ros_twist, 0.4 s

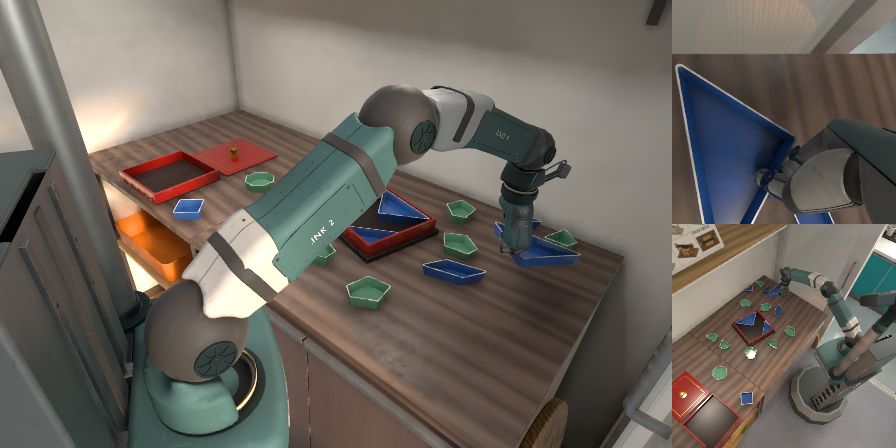R 683 211 98, 23 56 -80, -30 -74 -60, 0, tips 36 52 120, 21 50 122, 5 41 64. Base. Camera 97 -377 640, 27 79 -56, 95 -32 1

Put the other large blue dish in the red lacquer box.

twist: {linear: {x: -0.183, y: 0.224, z: 0.009}, angular: {x: -0.01, y: 0.03, z: 0.93}}
gripper: {position: 0.000}
thumb: {thumb_x: 0.000, thumb_y: 0.000, thumb_z: 0.000}
index: {index_x: 0.000, index_y: 0.000, index_z: 0.000}
middle: {middle_x: 0.000, middle_y: 0.000, middle_z: 0.000}
cmd_vel: {linear: {x: 0.000, y: 0.000}, angular: {z: 0.000}}
